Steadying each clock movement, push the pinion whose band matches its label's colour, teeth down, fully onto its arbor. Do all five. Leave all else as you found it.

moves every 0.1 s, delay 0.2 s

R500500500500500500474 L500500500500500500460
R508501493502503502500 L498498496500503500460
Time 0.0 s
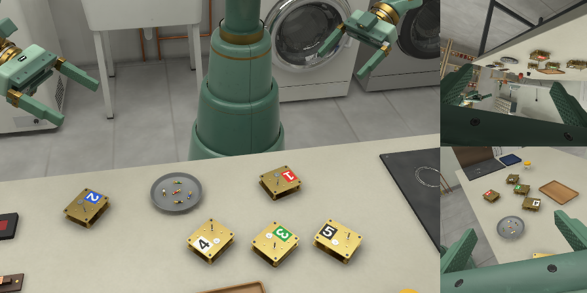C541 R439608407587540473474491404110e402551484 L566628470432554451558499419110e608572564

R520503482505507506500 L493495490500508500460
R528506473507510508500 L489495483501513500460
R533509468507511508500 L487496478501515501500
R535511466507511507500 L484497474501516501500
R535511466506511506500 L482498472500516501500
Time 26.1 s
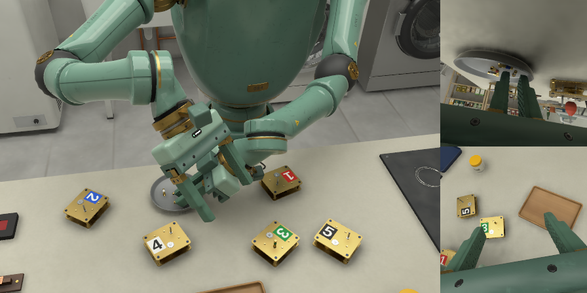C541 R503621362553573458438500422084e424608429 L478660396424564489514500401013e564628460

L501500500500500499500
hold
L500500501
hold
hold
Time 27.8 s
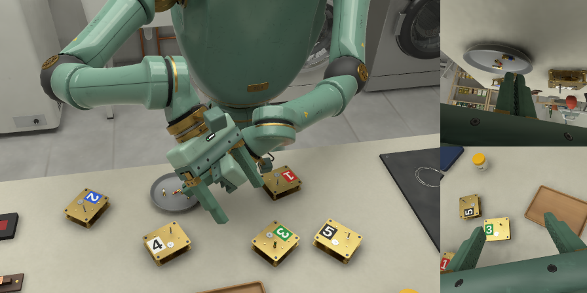C541 R511626365553573458438500422084e428612428 L486652399426566488506489401003e576631459

R526517509 L546483514474522493500
R526517509 L547485513475522493500
R526518509 L548487510475521492500
R526519508 L549488506475521492500
R525518507 L549490502474522491500
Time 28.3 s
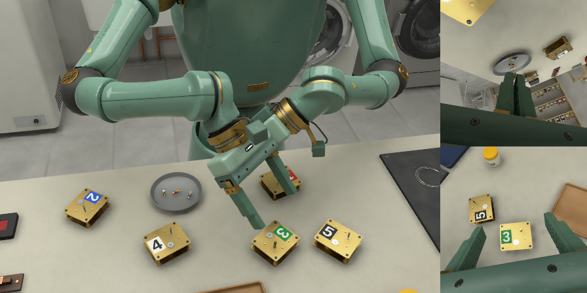C541 R527637370553573458437500422084e437618426 L514642407429568481463441428003e600633464

R524519508 L550491499473523490500e530498512
R524520508 L549493493473524489500e524498511
R524520507 L547495488472525488500
R522519506 L542497482472525488500
R520519505 L537498477472525488500
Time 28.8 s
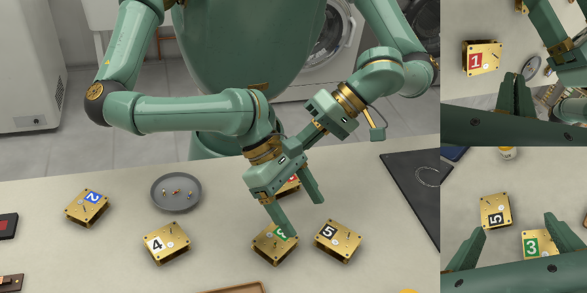C541 R540647373553574457437500422084e448624425 L538638406432570477433429481003e616631470

R515517503 L531500473473525487500
R511514502e508501500 L525503470473524486500
R507512501e505499499 L519504466473525486500
R504509500 L514506466473525485500
R502505500 L508509467473525485500
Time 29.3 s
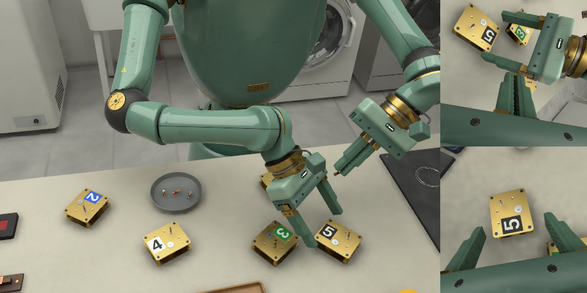C541 R549656375553573457437500422084e454627426 L556639391437572471426455550003e614628467

R500501501500500500472 L503510469475523486500
L497514473483515490500
L494515478491507494500
L496510488496503497500
hold
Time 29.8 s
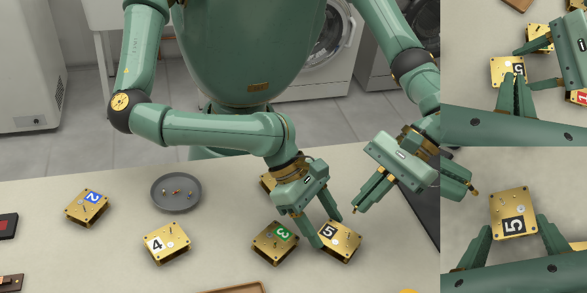C541 R550659375553573457437500422059e455628426 L558646373441573466449498586003e604625460

R500499500500500500495 L499499500
hold
L499500500
hold
hold
